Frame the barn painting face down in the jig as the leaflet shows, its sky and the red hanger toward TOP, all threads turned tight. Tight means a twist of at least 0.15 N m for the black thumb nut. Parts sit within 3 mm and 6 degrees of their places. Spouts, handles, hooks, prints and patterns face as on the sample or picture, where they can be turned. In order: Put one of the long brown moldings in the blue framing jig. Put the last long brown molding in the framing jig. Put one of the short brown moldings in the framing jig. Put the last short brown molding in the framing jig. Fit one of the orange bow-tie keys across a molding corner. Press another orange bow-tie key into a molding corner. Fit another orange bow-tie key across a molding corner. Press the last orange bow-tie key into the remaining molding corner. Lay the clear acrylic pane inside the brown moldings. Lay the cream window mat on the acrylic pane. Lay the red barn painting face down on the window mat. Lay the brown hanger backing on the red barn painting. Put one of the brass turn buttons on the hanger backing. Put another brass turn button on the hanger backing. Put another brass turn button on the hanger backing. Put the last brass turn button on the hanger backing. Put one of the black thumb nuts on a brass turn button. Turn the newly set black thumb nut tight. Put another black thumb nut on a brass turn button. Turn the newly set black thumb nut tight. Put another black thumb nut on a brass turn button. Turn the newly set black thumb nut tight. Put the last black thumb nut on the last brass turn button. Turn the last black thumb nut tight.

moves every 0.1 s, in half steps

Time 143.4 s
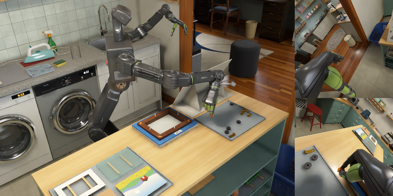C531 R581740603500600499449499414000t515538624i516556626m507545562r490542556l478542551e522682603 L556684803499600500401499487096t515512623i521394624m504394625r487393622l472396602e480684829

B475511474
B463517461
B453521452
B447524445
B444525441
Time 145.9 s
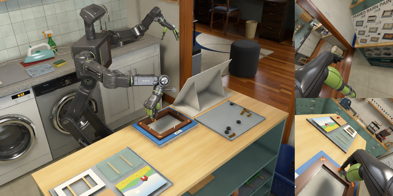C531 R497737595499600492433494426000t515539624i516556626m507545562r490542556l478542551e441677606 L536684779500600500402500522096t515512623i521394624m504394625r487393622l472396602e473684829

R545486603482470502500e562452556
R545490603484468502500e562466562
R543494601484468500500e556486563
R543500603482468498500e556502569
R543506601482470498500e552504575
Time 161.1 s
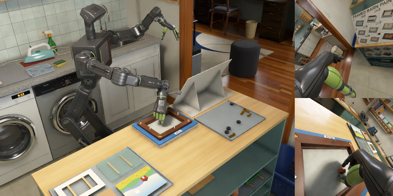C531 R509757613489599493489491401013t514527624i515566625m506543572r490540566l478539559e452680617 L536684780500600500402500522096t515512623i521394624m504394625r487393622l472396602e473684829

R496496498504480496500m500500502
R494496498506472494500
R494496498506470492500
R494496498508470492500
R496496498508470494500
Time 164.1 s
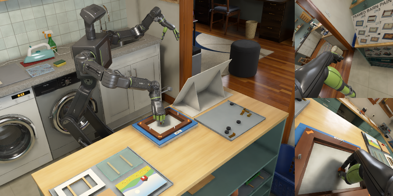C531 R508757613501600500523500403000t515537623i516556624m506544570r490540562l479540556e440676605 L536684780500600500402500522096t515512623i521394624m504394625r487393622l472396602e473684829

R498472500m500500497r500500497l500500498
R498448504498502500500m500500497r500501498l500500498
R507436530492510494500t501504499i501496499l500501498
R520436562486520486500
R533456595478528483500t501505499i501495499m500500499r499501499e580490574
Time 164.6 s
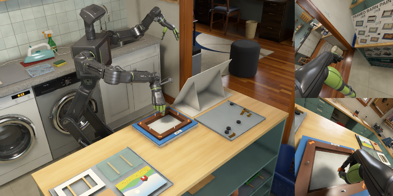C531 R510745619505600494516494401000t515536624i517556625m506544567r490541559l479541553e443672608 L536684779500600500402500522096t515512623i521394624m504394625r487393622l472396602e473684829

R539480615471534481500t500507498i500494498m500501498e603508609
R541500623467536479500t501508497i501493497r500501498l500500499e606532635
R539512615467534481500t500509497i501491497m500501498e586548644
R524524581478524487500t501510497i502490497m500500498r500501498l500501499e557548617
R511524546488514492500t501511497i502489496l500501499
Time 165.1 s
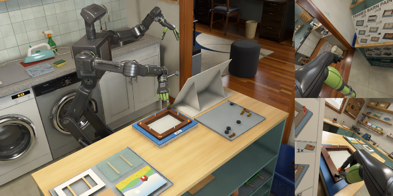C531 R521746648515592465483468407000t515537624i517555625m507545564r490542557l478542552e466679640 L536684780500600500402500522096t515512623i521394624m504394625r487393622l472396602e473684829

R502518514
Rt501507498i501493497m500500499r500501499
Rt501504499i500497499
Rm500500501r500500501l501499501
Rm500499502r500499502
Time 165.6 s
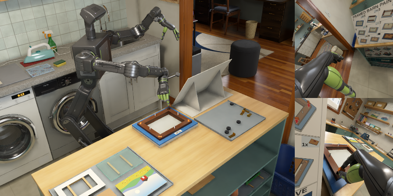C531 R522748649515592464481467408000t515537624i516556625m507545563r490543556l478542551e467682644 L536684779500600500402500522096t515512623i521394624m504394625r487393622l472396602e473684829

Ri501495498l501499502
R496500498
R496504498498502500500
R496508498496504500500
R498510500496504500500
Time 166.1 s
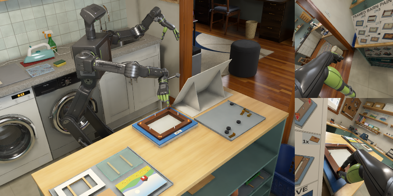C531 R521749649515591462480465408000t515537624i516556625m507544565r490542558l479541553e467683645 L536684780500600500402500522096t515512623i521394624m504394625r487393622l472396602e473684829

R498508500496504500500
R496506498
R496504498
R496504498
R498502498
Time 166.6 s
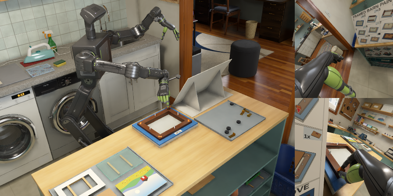C531 R521751649514591460479464409000t515537624i516556625m507544565r490542558l479541553e467685647 L536684780500600500402500522096t515512623i521394624m504394625r487393622l472396602e473684829

R498500498
R498500498
R498502500
hold
R498498498
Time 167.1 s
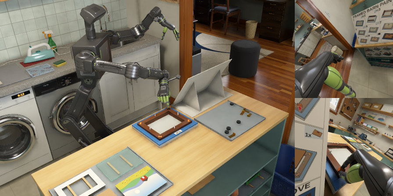C531 R522752649514591460479464409000t516537624i516556625m507544565r490542558l479541553e468686647 L536684780500600500402500522096t515512623i521394624m504394625r487393622l472396602e473684829

hold
R496498498
hold
hold
hold
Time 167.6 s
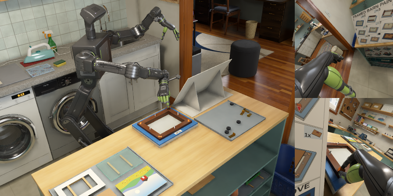C531 R521752649514591460479464409000t516537624i516556625m507544565r490542558l479541553e467686647 L536684780500600500402500522096t515512623i521394624m504394625r487393622l472396602e473684829

R498496496
R496492494502502498500t501505498m500500501
R496494490t501506498i501494498
R494498488m500501500l500500499
R496502490
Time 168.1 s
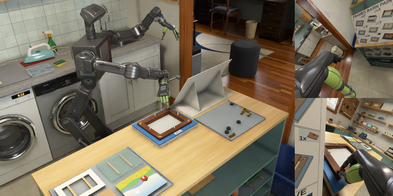C531 R521751647514591461478465409000t516537624i517556625m507544565r490542558l479541553e467685645 L536684780500600500402500522096t515512623i521394624m504394625r487393622l472396602e473684829

R496504496
R498504498
R498502500
R496502500
R494500500
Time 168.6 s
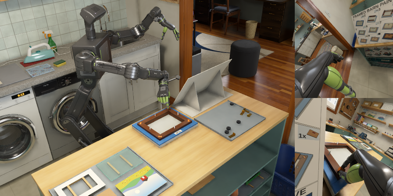C531 R521752647514591461478465409000t516538624i517556625m507545565r490542558l478541552e467686645 L536684780500600500402500522096t515512623i521394624m504394625r487393622l472396602e473684829

R494500498500500506500i501493498m500500499r500500499
R496500498502500512500t500507498i501491497l500501499
R500500500502500518500t500508497i501489496m500500498r500501498
R502500500503500520500t500510497i502488496
R504500500503500522500t500511496i502486495
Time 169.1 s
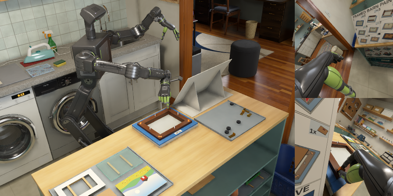C531 R521752647502593462483463409000t516539623i516556625m507545563r490543556l478542551e468686648 L536684780500600500402500522096t515512623i521394624m504394625r487393622l472396602e473684829

R504500500505500522500t500512496i503485494
R500502500502500514500
R498502498i503484494
Ri501485494
hold
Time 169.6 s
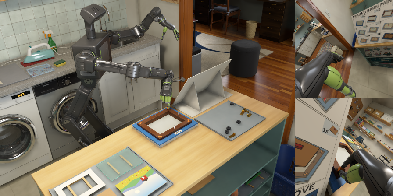C531 R521752647494593463486463408000t516539623i516556625m507545563r490543556l478542551e468687651 L536684780500600500402500522096t515512623i521394624m504394625r487393622l472396602e473684829

R496502498
R496502500
R496500502
R496500504502500500500
R498500504504500500500
hold
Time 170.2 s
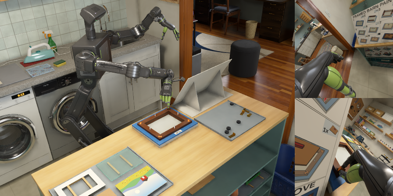C531 R521752648494593465486464408000t515539623i516556625m507545563r490543556l478542551e468687651 L536684780500600500402500522096t515512623i521394624m504394625r487393622l472396602e473684829

hold
hold
R498500494508500500500
R498498488514500500500
R498500488516500498500t501511496i503484493
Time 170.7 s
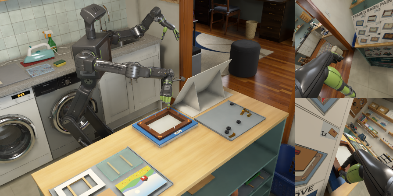C531 R522752648493595469486469406000t515539623i516556625m507545563r490543556l478542551e468686649 L536684780500600500402500522096t515512623i521394624m504394625r487393622l472396602e473684829

R498500492514500498500
R498500498508500498500t502510497i503486495
R498500502t502512496i503485494
R498500504502500498500
R498500504504500498500
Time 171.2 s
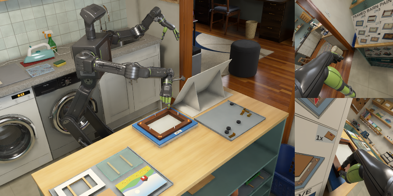C531 R522752648495597476485475404000t515539623i517556625m507545563r490543556l478542551e467685646 L536684780500600500402500522096t515512623i521394624m504394625r487393622l472396602e473684829

hold
hold
R496500498500502502500
R496498496498506504500
R496500496498506506500
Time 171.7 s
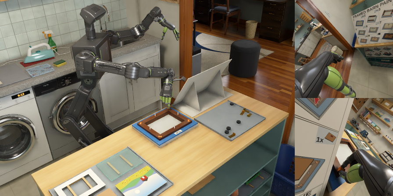C531 R521752648492597476483475405000t516539624i518556625m507545563r490543556l478542551e467685646 L536684780500600500402500522096t515512623i521394624m504394625r487393622l472396602e473684829

R498500496500502506500t501509497i501486494
R498500500502500504500t501507497i500488495
Rt501509497i501487495
R498500502502500500500t502511496i503486494
Rt502512496i503485494
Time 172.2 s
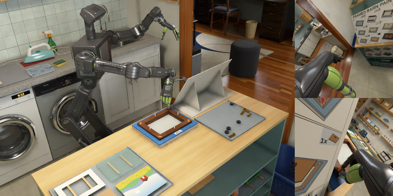C531 R522752648490597478483476404000t516538623i517555625m507545563r490543556l478542551e468686648 L536684780500600500402500522096t515512623i521394624m504394625r487393622l472396602e473684829

hold
hold
R498502500506500498500
R496502498514500496500e495492480
R496502496520500493500
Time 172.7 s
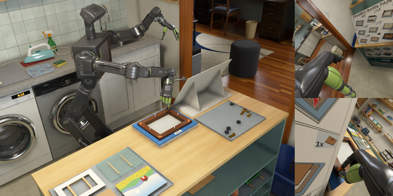C531 R521752648491598484482482403000t517538623i517556625m507545563r490543556l478542551e467685645 L536684780500600500402500522096t515512623i521394624m504394625r487393622l472396602e473684829

R496502492526500493500
R496502492528498493500
R496504492528496495500
R498504492524496495500
R498506494518496498500
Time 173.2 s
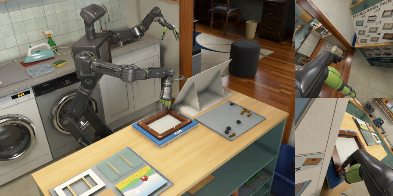C531 R521752647496600506484505401000t516538623i517555625m507545563r490543556l478542551e463683634 L536684780500600500402500522096t515512623i521394624m504394625r487393622l472396602e473684829

R496506498504494500500
R496506500492494500500
R498506502488500502500
R498506502488506502500
R496506500492506502500
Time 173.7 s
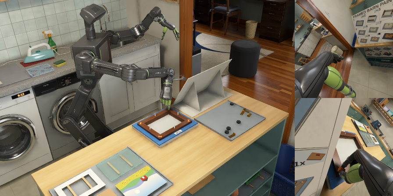C531 R521753647495600499484498401000t516538623i517555625m507545563r490543556l478542551e464683635 L536684780500600500402500522096t515512623i521394624m504394625r487393622l472396602e473684829

R496506500496502500500
hold
hold
R494500496510500498500
R494494494518500494500e483488466
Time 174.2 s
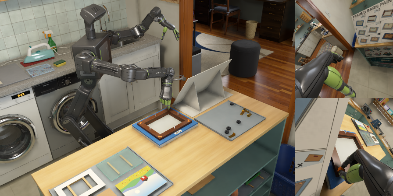C531 R521752647496600503483502401000t516538623i517555625m507545563r490543556l478542551e463683635 L536684780500600500402500522096t515512623i521394624m504394625r487393622l472396602e473684829

R494496492520500493500
R494500492518500494500t501509497i501487495
R496500494512500496500t501505499i500492497
R496500498t501504499i500494498
R496502498m500500501
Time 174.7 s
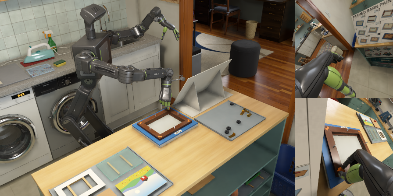C531 R521752646500599513484513402000t516536624i516555625m507545563r490543556l478542551e460682628 L536684780500600500402500522096t515512623i521394624m504394625r487393622l472396602e473684829

R496502494t501507498i501494498
Rt501509497i501493497
Rt501511497i501492497
Rt502512496i502490496m500500499
Rt502514496i502489496
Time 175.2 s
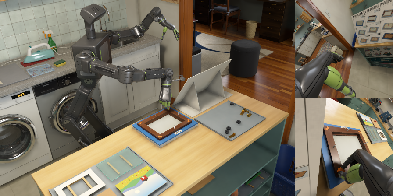C531 R521753646500599513484513402000t516536624i517554624m507545563r490543556l478542551e460682628 L536684780500600500402500522096t515512623i521394624m504394625r487393622l472396602e473684829

R498500496498500502500t502515495i502487495
R498500500490500502500
R498500502482500504500i502488495
R500500504476500507500
R500500506472500507500
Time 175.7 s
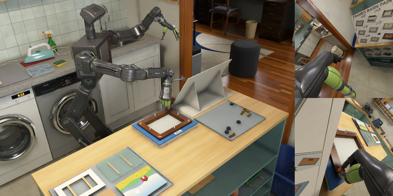C531 R521753646496600500484499401000t515537624i516554625m507545563r490543556l478542551e463683633 L536684780500600500402500522096t515512623i521394624m504394625r487393622l472396602e473684829

R498502506476500505500
R498504504480500503500
R496504502492496500500
R496506498504494500500
R496506496510498500500
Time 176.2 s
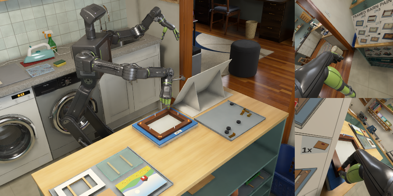C531 R521753647495600491486491401000t516538624i516555625m507545563r490543556l478542551e465684638 L536684780500600500402500522096t515512623i521394624m504394625r487393622l472396602e473684829

R496506496512504498500
Ri503485494
R498504498504502500500
hold
hold
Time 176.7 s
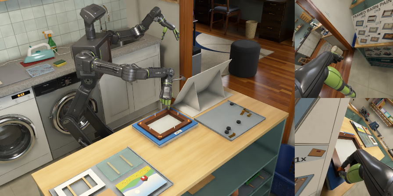C531 R521753647496600496484496401000t516538624i518555625m507545563r490543556l478542551e464684636 L536684780500600500402500522096t515512623i521394624m504394625r487393622l472396602e473684829

R498498498
hold
hold
hold
hold
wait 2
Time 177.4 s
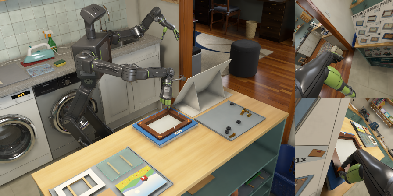C531 R521753646496600496484496401000t516538624i518555625m507545563r490543556l478542551e464683636 L536684780500600500402500522096t515512623i521394624m504394625r487393622l472396602e473684829

hold
Rt502512496i501486494
Rt501506498i500493497
Rt500499500i501500500
Rt500498500i501502500
Rt500496500i500504500
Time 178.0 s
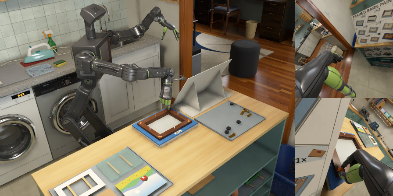C531 R521753646496600496484496401000t516536624i518557625m507545563r490543556l478542551e464683636 L536684780500600500402500522096t515512623i521394624m504394625r487393622l472396602e473684829

Rt500494500i499506500m500499503r500499502l500499502
Rt499493500i498506500m500499507r500497504l501498503
Rt499494500m500499508r500498506l501497504
Rt499495501i499501500r500499503l501499505
Rm499501503r500500502
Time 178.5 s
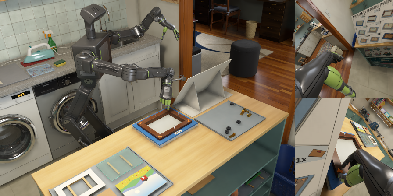C531 R521753647496600496484496401009t515529624i516564625m507543571r490540562l479539556e464683636 L536684780500600500402500522096t515512623i521394624m504394625r487393622l472396602e473684829

R496500498m499500502r500500502l500500503
R496496498504500498500m500500502
R494488498508500492500m500500502r500500502l500500502
R496478498506500492500t500501500m500500502r500500502
R496472498t500502500r500500502
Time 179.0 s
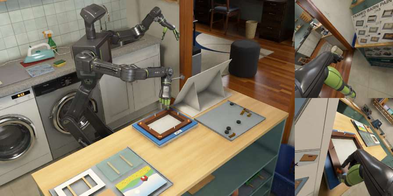C531 R521750646499600500484500401011t515528625i516563625m506543574r490540564l479539559e462682633 L536684780500600500402500522096t515512623i521394624m504394625r487393622l472396602e473684829

R498478500502500498500t500503500
R498488500
Rt500501500
hold
hold
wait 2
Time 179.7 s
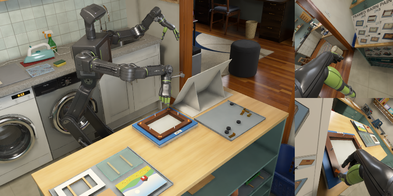C531 R521748647500600500484500401008t515530625i516563625m506543574r490540566l479539560e462681632 L536684780500600500402500522096t515512623i521394624m504394625r487393622l472396602e473684829

R496498496
hold
hold
R498498502
R500500516
R503500530
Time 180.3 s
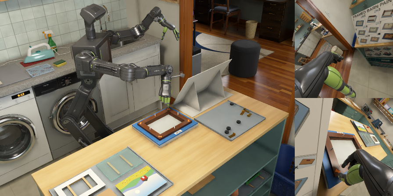C531 R521748648500600500484500401008t515530625i516563625m506543574r490540566l479539560e462681633 L536684780500600500402500522096t515512623i521394624m504394625r487393622l472396602e473684829

R501504524
R498510512
R498516502
R498518498
R498518498
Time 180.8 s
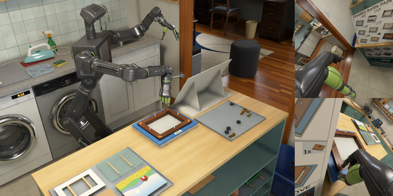C531 R522751651500600500484500401008t515530625i516563625m506543574r490540566l479539560e464683636 L536684780500600500402500522096t515512623i521394624m504394625r487393622l472396602e473684829

R496516498
R498514498
R496518500500498500500
R498522500i499502501
R498526500
